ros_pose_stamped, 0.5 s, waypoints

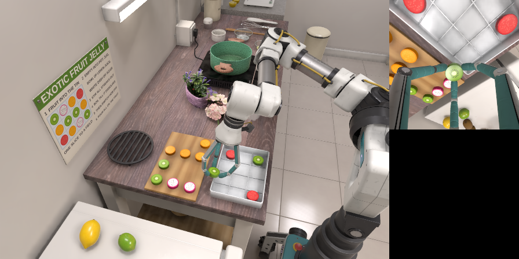R 478 99 74, 16 19 -97, -40 91 11, 34, tips 0 -23 199, 20 12 200, -21 12 200. Base. Camera 303 640 808, 30 -66 -69, -91 -41 0
pose: {position: {x: 0.4775, y: 0.0991, z: 0.0742}, orientation: {x: -0.196, y: 0.973, z: 0.078, w: 0.098}}
gripper: {position: 0.0341}
thumb: {thumb_x: 0.0000, thumb_y: -0.0226, thumb_z: 0.1994}
index: {index_x: 0.0203, index_y: 0.0120, index_z: 0.1996}
middle: {middle_x: -0.0209, middle_y: 0.0124, middle_z: 0.1996}
base: {forward: 0.0000, left: 0.0000, turn_left: 0.000}

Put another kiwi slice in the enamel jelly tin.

pose: {position: {x: 0.4412, y: 0.1126, z: 0.0269}, orientation: {x: -0.198, y: 0.966, z: 0.108, w: 0.126}}
gripper: {position: 0.0194}
thumb: {thumb_x: 0.0000, thumb_y: -0.0181, thumb_z: 0.1984}
index: {index_x: 0.0150, index_y: 0.0084, index_z: 0.1982}
middle: {middle_x: -0.0155, middle_y: 0.0088, middle_z: 0.1981}
base: {forward: 0.0000, left: 0.0001, turn_left: 0.000}
